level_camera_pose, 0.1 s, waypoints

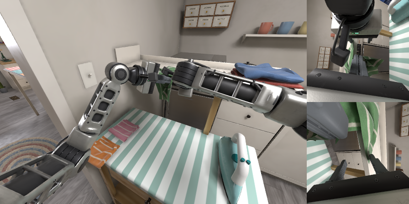R 163 203 476, 36 48 80, 20 -88 44, 69. L 57 170 451, 80 30 51, -25 95 -17, 2. Base. Head 12 32. Camera 1379, 0 52 85, 100 0 0
R541551369536548580520412544069 L514542363580530551475595483002 B500500500 E500500

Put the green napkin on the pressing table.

R541551368540546579521411542064 L514542363580530551475595483004 E500501
